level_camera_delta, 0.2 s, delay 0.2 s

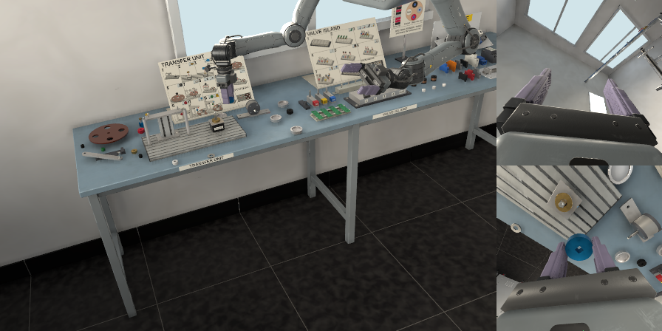R -165 884 1902, 2 100 -3, 34 2 94, 45. L 285 630 1428, -82 -28 -50, 37 40 -84, 94. Base. Camera 1871, -5 55 84, 100 9 0

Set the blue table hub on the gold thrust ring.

R434530497504481502490 L500500500 B500500500
